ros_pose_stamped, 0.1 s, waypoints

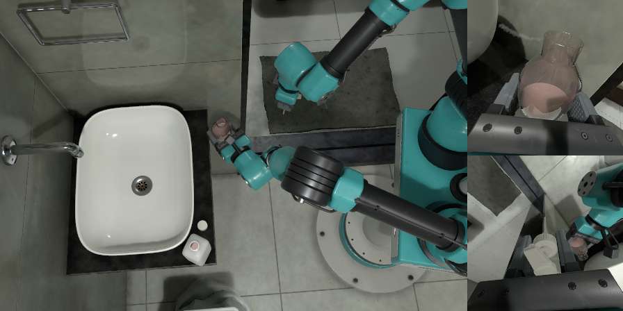R 521 -133 967, 1 0 -100, 24 97 0, 33. L 707 -88 789, 69 -71 -13, -72 -70 1, 66. Camera 576 433 2077, 6 -32 -94, -99 -15 -1
right_pose: {position: {x: 0.5211, y: -0.1335, z: 0.9667}, orientation: {x: 0.118, y: 0.993, z: -0.002, w: 0.003}}
right_gripper: {position: 0.0328}
left_pose: {position: {x: 0.7071, y: -0.0882, z: 0.7888}, orientation: {x: 0.693, y: -0.290, z: 0.607, w: 0.259}}
left_gripper: {position: 0.0661}

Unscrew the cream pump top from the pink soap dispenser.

right_pose: {position: {x: 0.5004, y: -0.1463, z: 0.9482}, orientation: {x: 0.232, y: 0.973, z: -0.003, w: 0.000}}
right_gripper: {position: 0.0285}
left_pose: {position: {x: 0.7482, y: -0.1076, z: 0.7850}, orientation: {x: 0.719, y: -0.224, z: 0.627, w: 0.197}}
left_gripper: {position: 0.0614}
